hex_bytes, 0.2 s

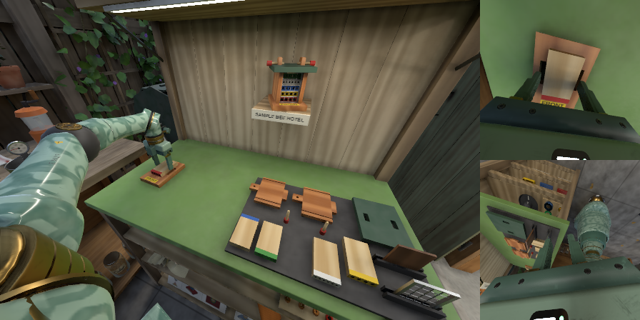R 560 299 -13, -38 88 27, 6 31 -95, 31. L -349 433 591, -1 100 0, 91 1 -41, 72. Base. Head 34 34. Camera 1338, 0 57 82, 100 0 0

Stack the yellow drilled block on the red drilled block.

800800800800800800B8F7E888D6E880080080058A800800800800800
